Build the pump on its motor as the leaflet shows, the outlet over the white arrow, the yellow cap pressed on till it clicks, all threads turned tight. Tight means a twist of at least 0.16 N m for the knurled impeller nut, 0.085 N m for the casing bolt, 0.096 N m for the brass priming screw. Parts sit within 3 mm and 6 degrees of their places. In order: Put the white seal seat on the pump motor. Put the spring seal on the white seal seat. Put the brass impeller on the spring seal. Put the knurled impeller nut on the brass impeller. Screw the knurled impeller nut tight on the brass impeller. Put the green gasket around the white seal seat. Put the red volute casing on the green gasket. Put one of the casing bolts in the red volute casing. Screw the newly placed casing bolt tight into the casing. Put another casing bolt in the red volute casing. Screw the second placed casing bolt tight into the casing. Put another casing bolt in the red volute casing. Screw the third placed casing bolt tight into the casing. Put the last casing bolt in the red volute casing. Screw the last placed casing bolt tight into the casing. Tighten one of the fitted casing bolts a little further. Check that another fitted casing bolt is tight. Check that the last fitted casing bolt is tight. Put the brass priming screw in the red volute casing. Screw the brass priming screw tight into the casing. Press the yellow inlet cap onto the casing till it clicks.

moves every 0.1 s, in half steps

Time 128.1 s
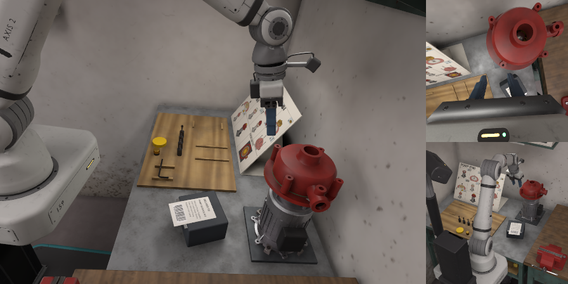C535 R543581388522597493483497402039e447488376

R433556563499520496500
R435556563497520495500
R435556565497518495500
R435558563499518496500
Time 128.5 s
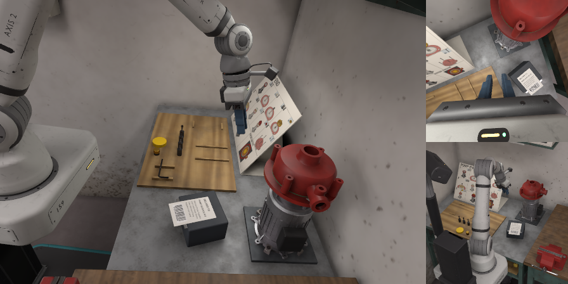C535 R529593402525596487469495405019e442487383

R433558563499518496500
R433558563499518496500
R435558563499520496500
R435558563499520494500
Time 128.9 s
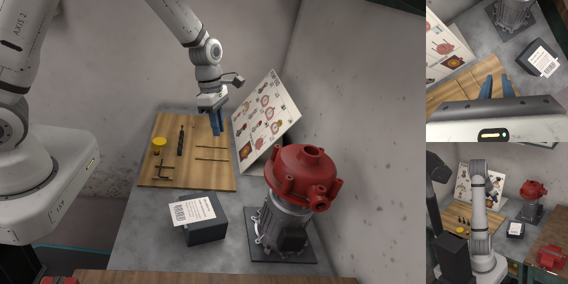C535 R515606415526595482455495411019e441488391

R433558563499518494500
R433558565499518494500
R435558563499518494500
R435558563499518494500
